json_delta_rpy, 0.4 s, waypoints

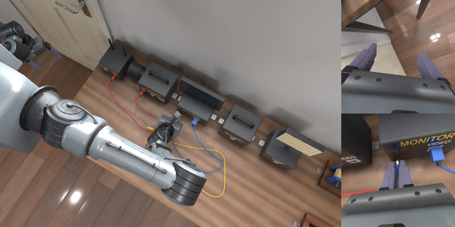R 323 -423 920, 71 2 -71, 2 -100 0, 11. L 253 207 957, 4 -33 -94, -79 57 -23, 94. Base. Camera 20 -575 2110, 24 15 -96, 50 -87 -1

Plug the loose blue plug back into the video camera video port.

{"right": {"position": {"x": -5.6, "y": 38.5, "z": 16.8}, "rotation": {"roll": -0.1, "pitch": 0.1, "yaw": -1.4}, "grip": 0.08}, "left": {"position": {"x": -0.1, "y": -0.3, "z": 0.0}}}
